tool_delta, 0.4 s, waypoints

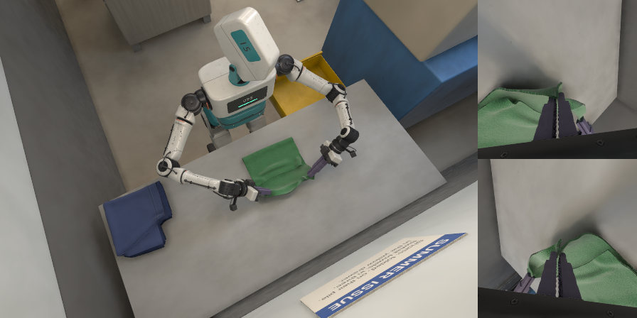R 108 1246 274, 71 70 10, -61 53 59, 5. L 320 1246 361, -53 70 -48, 5 -53 -84, 5. Base. Camera 2154, -2 94 33, 100 2 0

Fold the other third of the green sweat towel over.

R485510488498495472502 L486489488502494529495 B500500500
